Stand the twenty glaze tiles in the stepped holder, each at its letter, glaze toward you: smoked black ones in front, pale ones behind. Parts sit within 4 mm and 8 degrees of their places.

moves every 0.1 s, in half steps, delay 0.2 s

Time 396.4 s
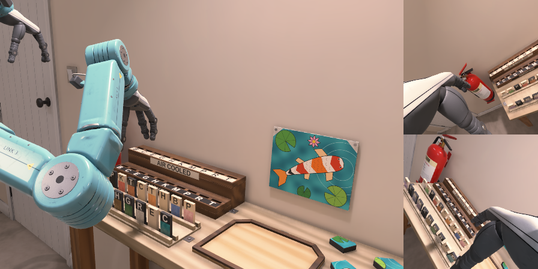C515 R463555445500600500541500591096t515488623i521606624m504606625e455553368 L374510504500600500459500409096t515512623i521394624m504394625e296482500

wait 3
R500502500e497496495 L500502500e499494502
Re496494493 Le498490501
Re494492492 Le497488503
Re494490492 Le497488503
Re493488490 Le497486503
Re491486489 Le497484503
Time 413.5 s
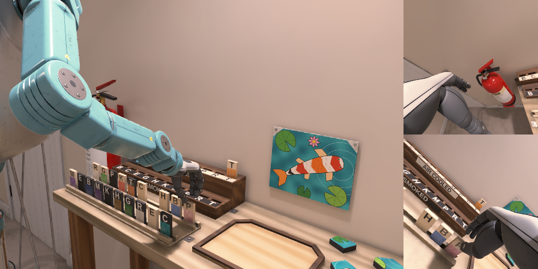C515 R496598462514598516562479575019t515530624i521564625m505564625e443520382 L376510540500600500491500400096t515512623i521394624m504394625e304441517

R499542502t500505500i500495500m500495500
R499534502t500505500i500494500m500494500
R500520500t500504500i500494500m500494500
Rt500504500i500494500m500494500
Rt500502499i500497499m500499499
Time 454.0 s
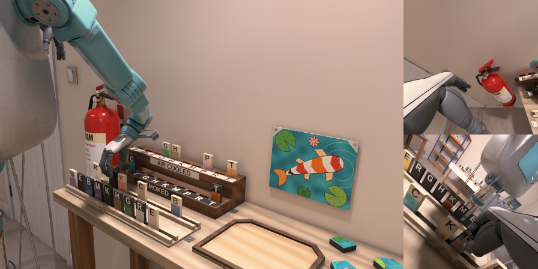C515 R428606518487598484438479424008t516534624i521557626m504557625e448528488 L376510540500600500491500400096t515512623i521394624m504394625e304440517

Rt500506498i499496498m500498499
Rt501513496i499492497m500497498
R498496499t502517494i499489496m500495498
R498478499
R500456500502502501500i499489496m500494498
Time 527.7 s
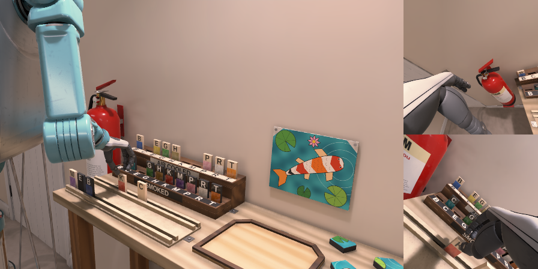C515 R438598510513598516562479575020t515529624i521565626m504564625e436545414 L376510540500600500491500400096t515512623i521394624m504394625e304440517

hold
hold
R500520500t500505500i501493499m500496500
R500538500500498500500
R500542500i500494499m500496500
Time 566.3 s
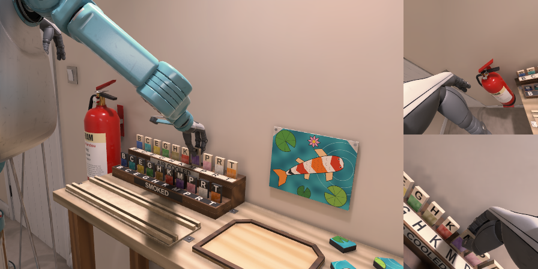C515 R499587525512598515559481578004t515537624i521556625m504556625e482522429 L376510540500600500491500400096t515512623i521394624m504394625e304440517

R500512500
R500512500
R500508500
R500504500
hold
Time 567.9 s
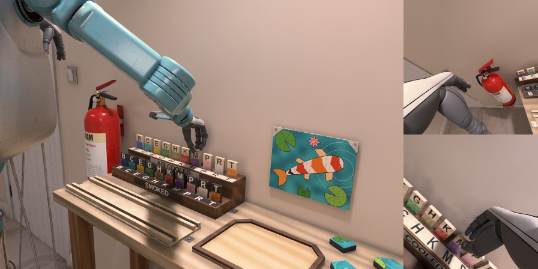C515 R498578524512598515559480578018t515530624i521563625m504563625e486515427 L376510540500600500491500400096t515512623i521394624m504394625e304441517

R462456421500502500500i500501500m500501500
R458474413
R457490409500502500500
R455498408500502500500
R451504409500504500500e423516404
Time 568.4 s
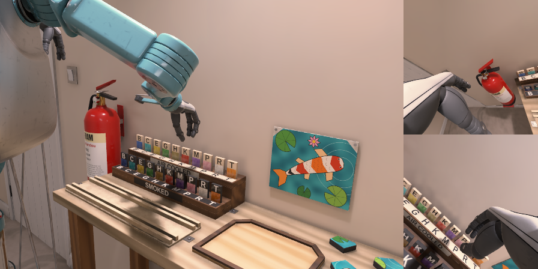C515 R489567504512598515561480577022t515528624i521565625m504566625e483508407 L376510540500600500491500400096t515512623i521394624m504394625e304441517

R448508413e398528403
R445512414500502500500e381526406
R445516420e382510417
R453522437501502498500e405498440
R465526455e434494463
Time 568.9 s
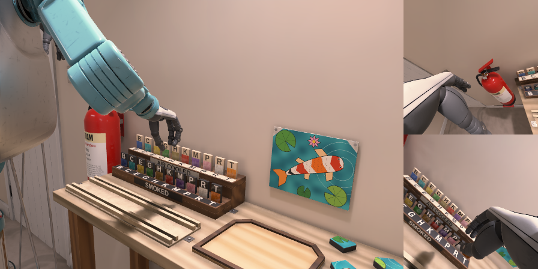C515 R475569481513598516562480576022t515528624i521565625m504566625e457512383 L376510540500600500491500400096t515512623i521394624m504394625e304440517

R482520476e466496482
R494510492499500502500e490498493
hold
hold
hold
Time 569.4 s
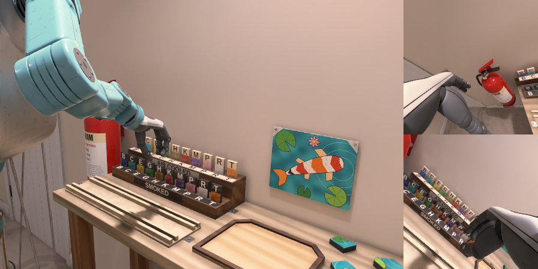C515 R470573475513598516563479575022t515528624i521565625m504566625e448511378 L376510540500600500491500400096t515512623i521394624m504394625e304440517

hold
hold
hold
hold
hold
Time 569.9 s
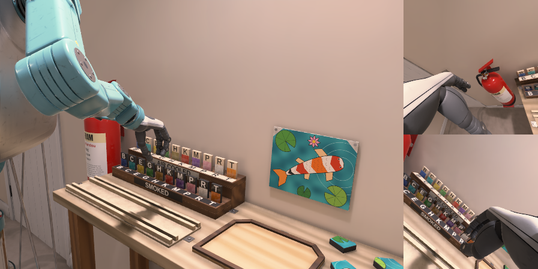C515 R470573475513598516563480575022t515528624i521565625m504566625e448511378 L376510540500600500491500400096t515512623i521394624m504394625e304440517

hold
hold
hold
hold
hold
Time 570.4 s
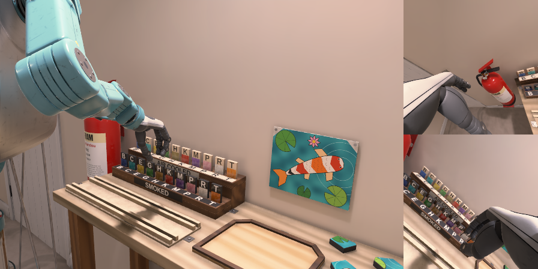C515 R470573475513598516563480575022t515528624i521565625m504566625e448511378 L376510540500600500491500400096t515512623i521394624m504394625e304440517

hold
hold
hold
hold
hold
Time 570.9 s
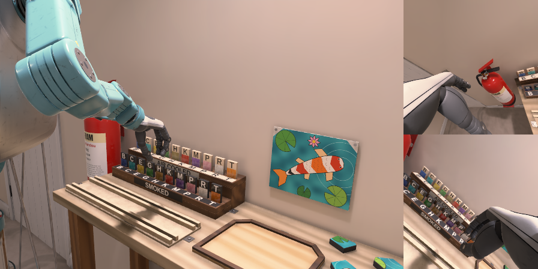C515 R470573475513598516563480575022t515528624i521565625m504566625e448511378 L376510540500600500491500400096t515512623i521394624m504394625e304440517

hold
hold
hold
hold
hold
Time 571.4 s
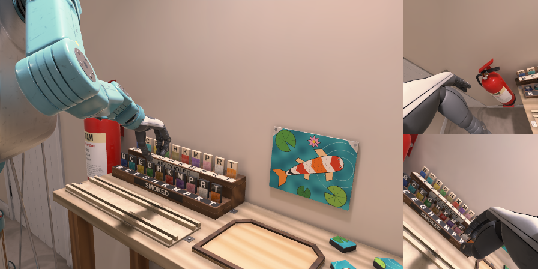C515 R470573475513598516563480575022t515528624i521565625m504566625e448511378 L376510540500600500491500400096t515512623i521394624m504394625e304440517

done
